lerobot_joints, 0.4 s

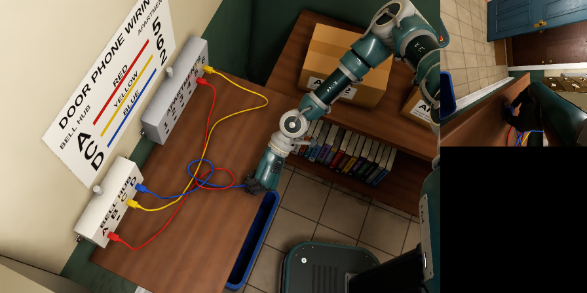R joints 12 65 -61 103 -57 13 40, 392 -181 14, 64 11 -76, -17 99 1, 3, tips 15 33 125, 15 60 127, 7 43 74, -10 40 66, -21 39 60. Torso joints 902. Base. Camera 413 198 1112, 6 -40 -91, -99 -13 -1
{"j1.pos": 11.5, "j2.pos": 64.9, "j3.pos": -61.5, "j4.pos": 102.7, "j5.pos": -56.8, "j6.pos": 12.7, "j7.pos": 40.0, "grip.pos": 3, "thumb_x.pos": 14.9, "thumb_y.pos": 33.4, "thumb_z.pos": 125.0, "index_x.pos": 15.5, "index_y.pos": 59.7, "index_z.pos": 127.0, "middle_x.pos": 6.6, "middle_y.pos": 43.1, "middle_z.pos": 73.9, "ring_x.pos": -9.8, "ring_y.pos": 39.9, "ring_z.pos": 66.1, "little_x.pos": -21.5, "little_y.pos": 38.9, "little_z.pos": 59.8, "t1.pos": 902.4, "forward.pos": 0.0, "left.pos": 0.0, "turn_left.pos": 0.0}

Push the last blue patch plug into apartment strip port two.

{"j1.pos": 11.6, "j2.pos": 64.9, "j3.pos": -61.6, "j4.pos": 102.6, "j5.pos": -56.9, "j6.pos": 12.6, "j7.pos": 40.0, "grip.pos": 0, "thumb_x.pos": 17.0, "thumb_y.pos": 54.4, "thumb_z.pos": 116.2, "index_x.pos": 19.6, "index_y.pos": 38.2, "index_z.pos": 116.8, "middle_x.pos": 6.6, "middle_y.pos": 43.3, "middle_z.pos": 69.6, "ring_x.pos": -9.7, "ring_y.pos": 39.9, "ring_z.pos": 61.4, "little_x.pos": -20.2, "little_y.pos": 39.4, "little_z.pos": 55.6, "t1.pos": 902.3, "forward.pos": 0.1, "left.pos": -0.1, "turn_left.pos": 0.0}
